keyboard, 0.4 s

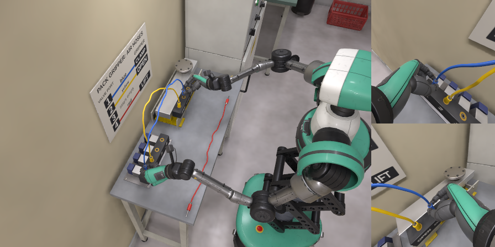R -11 1015 964, -76 61 -21, -26 1 96, 3, tips 15 34 124, 16 58 126, 7 45 63, -10 43 55, -22 42 51. L -177 1078 571, -43 64 64, 82 -2 57, 2, tips 15 -36 125, 16 -61 126, 7 -45 63, -10 -43 56, -22 -42 51. Base. Camera 1188, -1 80 60, 100 1 0

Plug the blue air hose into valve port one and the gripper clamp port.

R> a1 f10 x3 thumb 1 8 -3 index 2 -7 -4 L> a1 f10 x2 thumb 0 -7 -4 index 1 7 -4
